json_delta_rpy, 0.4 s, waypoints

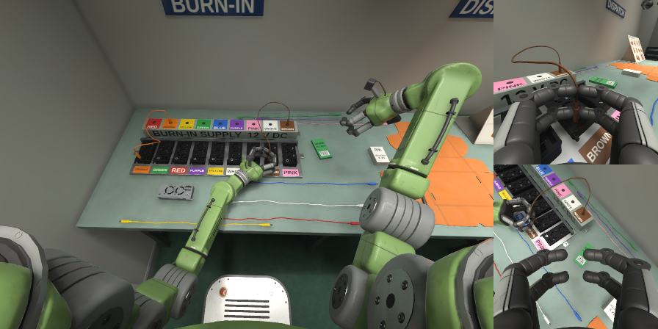R 601 -319 255, 42 40 -81, 79 -59 13, 20, tips 19 -18 131, 18 18 130, -18 18 131, -18 -18 130. L 599 -83 76, 74 -67 -4, -67 -74 0, 0, tips 18 10 129, 18 -6 129, -18 -10 129, -18 12 130. Base. Camera 107 0 709, 57 1 -82, 2 -100 0

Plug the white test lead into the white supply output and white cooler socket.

{"right": {"position": {"x": -66.5, "y": -26.6, "z": -48.1}, "rotation": {"roll": -10.2, "pitch": 7.5, "yaw": 10.8}, "thumb": {"thumb_x": -0.1, "thumb_y": -0.3, "thumb_z": 0.2}, "index": {"index_x": 0.0, "index_y": 0.3, "index_z": 0.0}, "middle": {"middle_x": 0.0, "middle_y": 0.4, "middle_z": 0.2}, "ring": {"ring_x": 0.0, "ring_y": 0.2, "ring_z": 0.0}}, "left": {"position": {"x": -27.6, "y": 19.3, "z": 50.1}, "rotation": {"roll": 15.7, "pitch": 13.6, "yaw": -4.4}, "grip": 0.17, "thumb": {"thumb_x": 0.0, "thumb_y": 8.2, "thumb_z": 1.8}, "index": {"index_x": 0.0, "index_y": -11.8, "index_z": 1.8}, "middle": {"middle_x": 0.0, "middle_y": -8.2, "middle_z": 1.2}, "ring": {"ring_x": 0.0, "ring_y": 5.9, "ring_z": 0.5}}, "base": {"forward": 0.0, "left": 0.1, "turn_left": 0.0}}
